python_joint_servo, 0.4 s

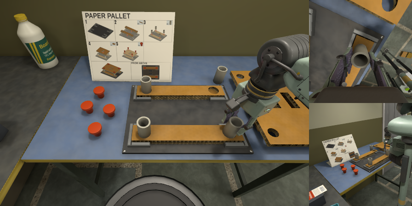R joints 108 105 -73 123 -68 95 -94, 502 -257 88, 0 0 -100, -92 -38 0, 42. Torso joints 618. Base. Head 0 49. Camera 234 0 495, 66 0 -75, 0 -100 0
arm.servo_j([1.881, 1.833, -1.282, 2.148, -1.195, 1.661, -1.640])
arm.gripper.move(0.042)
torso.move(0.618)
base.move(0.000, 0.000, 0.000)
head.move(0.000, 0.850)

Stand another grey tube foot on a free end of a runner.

arm.servo_j([1.881, 1.832, -1.283, 2.150, -1.197, 1.660, -1.640])
arm.gripper.move(0.058)
head.move(0.002, 0.849)
